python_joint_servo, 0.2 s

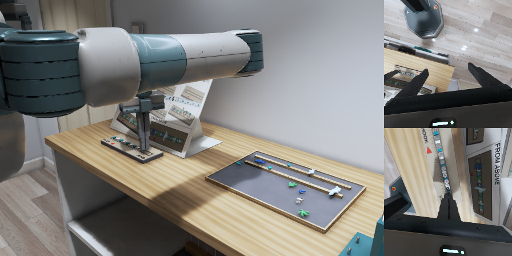R joints 89 32 -99 108 -94 81 32, 565 -120 42, 0 0 -100, 71 -71 0, 2. L joints 115 54 -90 115 -68 101 -116, 503 286 303, 0 0 -100, 0 100 0, 128. Torso joints 704. Base. Camera -302 -592 456, 88 32 -34, 34 -94 -1
right.servo_j([1.547, 0.552, -1.722, 1.880, -1.642, 1.420, 0.551])
right.gripper.move(0.002)
left.servo_j([2.000, 0.937, -1.574, 2.010, -1.193, 1.767, -2.031])
left.gripper.move(0.128)
torso.move(0.704)
base.move(0.000, 0.000, 0.000)

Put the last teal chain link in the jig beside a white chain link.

right.servo_j([1.547, 0.551, -1.722, 1.874, -1.640, 1.420, 0.507])
right.gripper.move(0.000)
